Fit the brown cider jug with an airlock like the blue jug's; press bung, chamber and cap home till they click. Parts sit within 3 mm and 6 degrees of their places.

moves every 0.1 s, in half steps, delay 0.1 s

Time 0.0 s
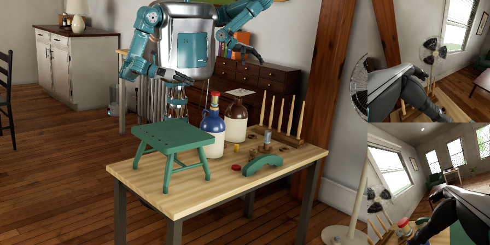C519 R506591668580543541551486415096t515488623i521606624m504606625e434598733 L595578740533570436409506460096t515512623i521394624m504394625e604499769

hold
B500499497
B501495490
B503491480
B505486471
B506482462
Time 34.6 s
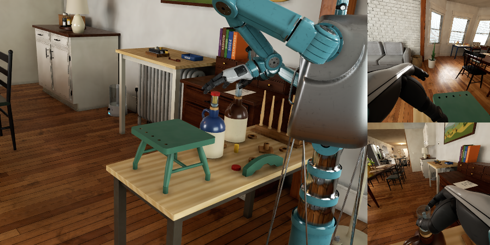C519 R582612742430571490484497599018t520522624i516564625m507545563e668594670 L534578588445570546568506573096t515512623i521394624m504394625e537499560

R496510497t499500500i500499500
R496504499t500499500i500501500
R498498498t501499500i501501500
R498490498t501499500i501502500
R500486500t501498500i501502500
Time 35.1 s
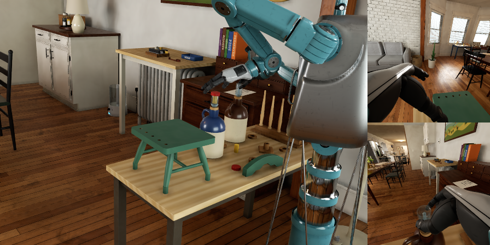C519 R582611741432572489484500599023t520519624i516568625m507545563e667594670 L534578589445570546568506573096t515512623i521394624m504394625e537499559

R516472503t498494500i500509500m500499504
R534464505t496495500i499511500m500498507
R537482498t496497500i499508500m500498507
R533508488i499503500m500500506
R533540470t498500500m500500505
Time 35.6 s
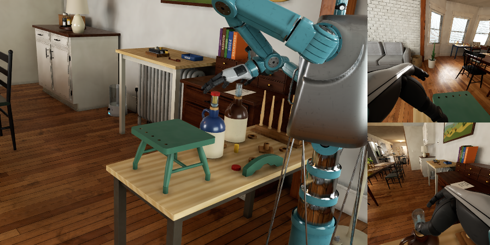C519 R589607741432572489484500599032t517514624i516578625m507543571e673594670 L534578589445570546568506573096t515512623i521394624m504394625e537499559

R536564456
R532578443
R524582435500502502500
R512582431
R505580427
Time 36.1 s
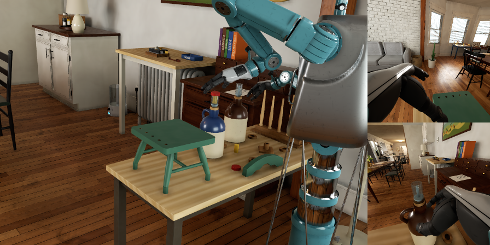C519 R596626726431572490485500599032t515514624i515579625m507543574e681600652 L534578589445570546568506573096t515512623i521394624m504394625e537499559

R497580428500502500500e513510439
R488580428e515504456
R480580430e512500472
R473580433e494504472
R468582438e470508465
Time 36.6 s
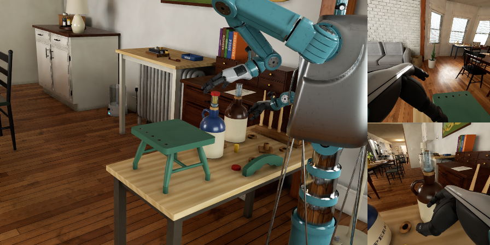C519 R592648707431572490486499599032t515514624i515579625m507543574e683601640 L534578589445570546568506573096t515512623i521394624m504394625e537499559

R464582446e454510466
R462582457498502500500e446510476
R463578470e445508491
R471564482500500500500e451504502
R480548490
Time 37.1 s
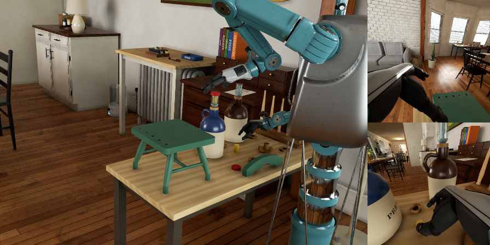C519 R583668696431571490486500599032t515514624i515579625m507543574e670604635 L534578589445570546568506573096t515512623i521394624m504394625e537499559

R489526496
hold
hold
hold
R498510500t500505500i500495500
R496518501
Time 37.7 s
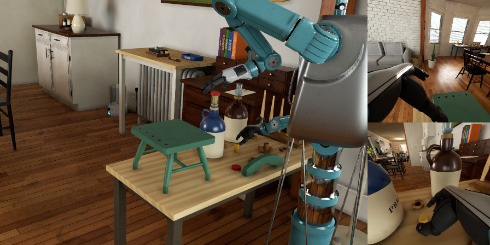C519 R581672696431572490486500599032t515514624i515578625m507543574e667604636 L534578589445570546568506573096t515512623i521394624m504394625e537499560

R494520501t500505500i500495500
R494518501t500504500i500495500
R494514499t500504500i500495500
R496512499t500504500i500495500
Rt500504500i500495500
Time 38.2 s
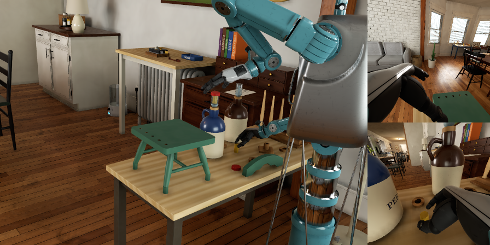C519 R580677695431572490486500599020t516522624i515570626m507543574e663603639 L534578589445570546568506573096t515512623i521394624m504394625e537499560

Rt500504500i500495500
R500500500t500504500i500495500
Rt499504500i500495500
Rt499504500i500494500
Rt499504500i500494500
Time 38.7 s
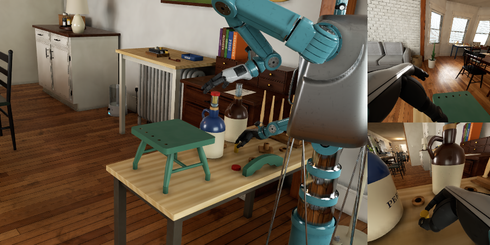C519 R580677696431572490486500599011t515527624i515563626m507543574e663603639 L534578589445570546568506573096t515512623i521394624m504394625e537499560

Rt500503500i500496499
Rt501507498i501493497m500500498
R500496500t502512497i502490496m500500497
R500480502t502512496i502490496m500500497
R501458504t501513496i502488496m500500497
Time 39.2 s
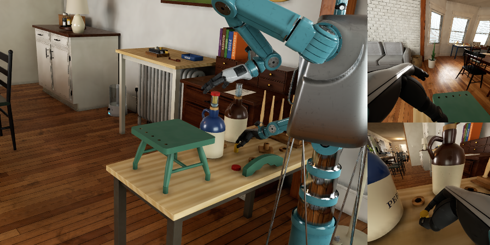C519 R580676696431572490486500599009t515528624i516560625m507543572e664603638 L534578589445570546568506573096t515512623i521394624m504394625e537499559

R504434511m500500497
R506416520t501512497m500500497
R509404526m500500497
R508400528t501513497i502487496m500500497e535498509
R506400530m500500497e541496531
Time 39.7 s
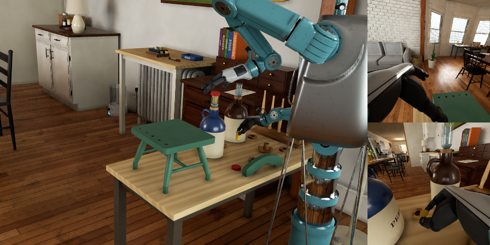C519 R581656700431572491486500599008t515529624i516560625m507544567e672603635 L534578589445570546568506573096t515512623i521394624m504394625e537499560

R506400532m500500497e546492554
R507400534e542488564
R507402536m500501498e527486559
R504402538
R504402542
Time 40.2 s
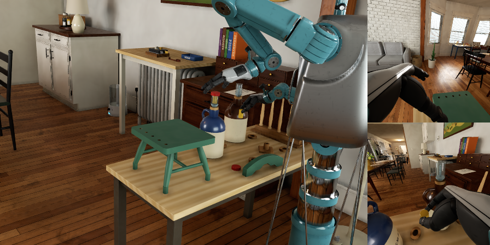C519 R583629709431572491486500599008t515529624i516560625m507544563e680600650 L534578589445570546568506573096t515512623i521394624m504394625e537499559

R505406546
R504408550
R503410554
R500414559
R498422567
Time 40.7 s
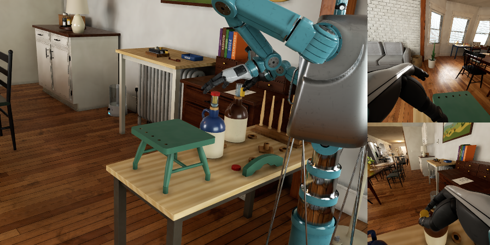C519 R584604722431572490486500599009t515529624i516560625m507545563e678595667 L534578589445570546568506573096t515512623i521394624m504394625e537499559

R495436573e481464570
R494464568
R492490558
R494508538
R496516520
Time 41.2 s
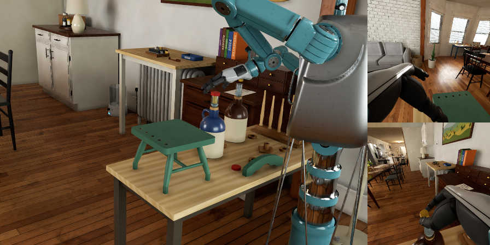C519 R583593739431572490486500599009t515529624i516560625m507545563e673588679 L534578589445570546568506573096t515512623i521394624m504394625e537499559

R498512508
R500506502
hold
hold
R500506500
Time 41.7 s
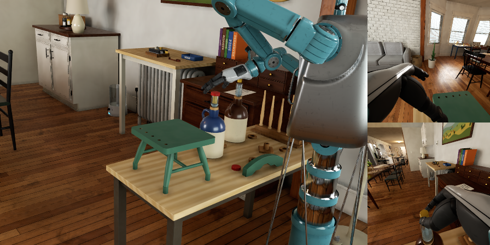C519 R582595741431572490486500599009t515529624i516560625m507545563e673588679 L534578589445570546568506573096t515512623i521394624m504394625e537499559

R502512500
R502520498
R500526500
R500530500
R500530500
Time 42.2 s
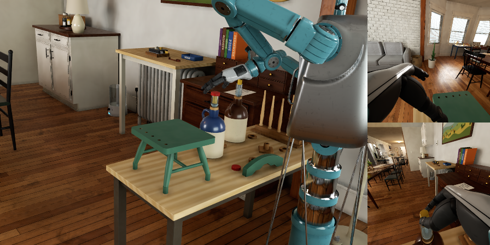C519 R582600741431572490486500599009t515529624i516560625m507545563e673590677 L534578589445570546568506573096t515512623i521394624m504394625e537499559

R500526500
R500520500
R500510500
hold
Rt501509498i501491498
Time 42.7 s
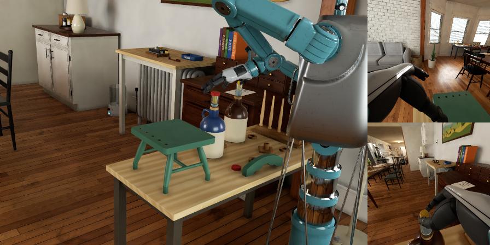C519 R583605741431571490486500599009t515529624i516560625m507545563e673591676 L534578589445570546568506573096t515512623i521394624m504394625e537499559

Rt502506499i501495499
Rt501505499i500496499
R500502500t500502499i500499499
Rt499500500i500501500
Rt499500500i500501500
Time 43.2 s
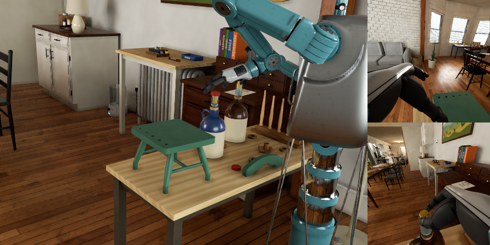C519 R583605741431572490486500599011t516527624i516560625m507545563e673591676 L534578589445570546568506573096t515512623i521394624m504394625e537499559

Rt500499500i500502500
Rt500499500i499503500
Rt500495499i499509500m500500502
Rt500493499i499513500
Rt500496500i499514501m500499507
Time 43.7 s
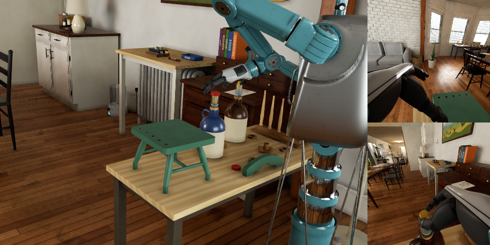C519 R582605741431572490486500599015t515523624i516562624m507545564e673591675 L534578589445570546568506573096t515512623i521394624m504394625e537499559

Rt500500501i499512501m499500506
R500498500t500502500i500501500m499500506
R500488500t500502500i500497500m500500505
R500480500
R500484500m500500502
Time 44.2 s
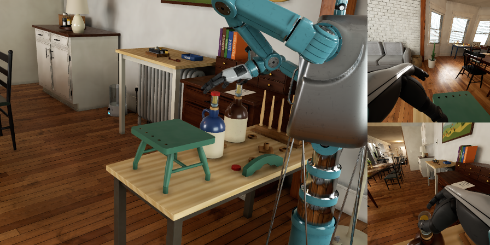C519 R583604741431572490486500599021t515522624i515573625m506544573e673590676 L534578589445570546568506573096t515512623i521394624m504394625e537499559

hold
hold
hold
R500498492501500494500i500499500
R502496482500500488500
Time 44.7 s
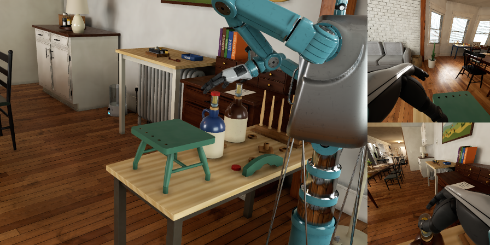C519 R583602741431572491486500599021t515522624i515572625m506544574e673590676 L534578589445570546568506573096t515512623i521394624m504394625e537499559

R499498473502500482500
R496502469503498476500
R494504472504498478500
R495506483503500486500
R500514492500500492500
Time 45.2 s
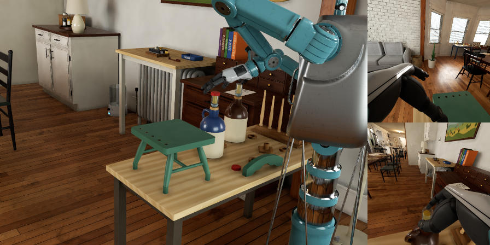C519 R583603734444583492486500599021t515522624i515572625m506544574e671590677 L534578589445570546568506573096t515512623i521394624m504394625e537499559

R500520498
R500522500
R500518500
R502512502
R501510506
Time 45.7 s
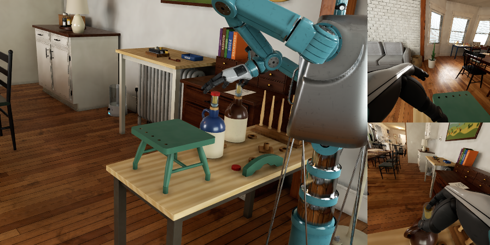C519 R583606734446584492486500599020t515522624i516570625m506544574e671590676 L534578589445570546568506573096t515512623i521394624m504394625e537499559

R502510509i499502500
R502508509i499504501
R503508507
Ri498507501
R500504502498500500500
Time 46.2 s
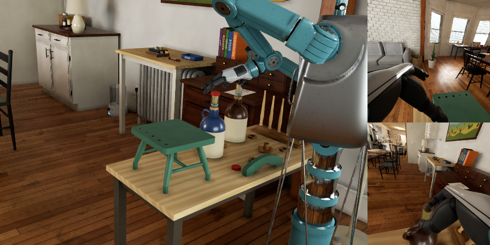C519 R583606735446584493485499599019t515522624i516569625m506544574e671590677 L534578589445570546568506573096t515512623i521394624m504394625e537499559

R500498500i498506501
R502488502
R500478502i499503500
R500482500i500499500
Ri501497499
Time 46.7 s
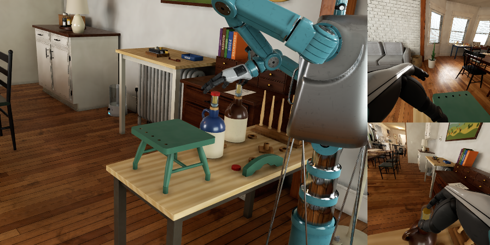C519 R583603735446584492485500599022t515522624i514575626m506544574e671589678 L534578589445570546568506573096t515512623i521394624m504394625e537499559

hold
R500500500
Ri500499500
hold
hold
